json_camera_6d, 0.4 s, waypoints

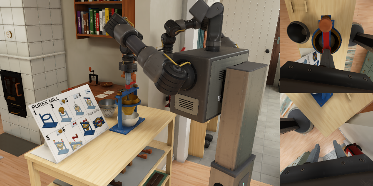R 179 -150 1610, -1 95 32, -56 -27 78, 44. L -72 -64 1450, -2 95 32, 74 23 -63, 0. Base. Camera 680, 1 -95 -32
{"right": {"position": [0.179, -0.150, 1.610], "rotation": [-0.826, 0.169, -0.538, -0.564, -0.268, 0.781], "gripper": 0.044}, "left": {"position": [-0.072, -0.064, 1.450], "rotation": [0.674, -0.228, 0.703, 0.739, 0.230, -0.633], "gripper": 0.000}, "base": [0.000, 0.000, 0.000]}

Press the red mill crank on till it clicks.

{"right": {"position": [0.177, -0.151, 1.611], "rotation": [-0.826, 0.171, -0.537, -0.564, -0.268, 0.781], "gripper": 0.044}, "left": {"position": [-0.072, -0.068, 1.448], "rotation": [0.677, -0.225, 0.701, 0.736, 0.221, -0.640], "gripper": 0.040}, "base": [0.000, 0.000, 0.000]}
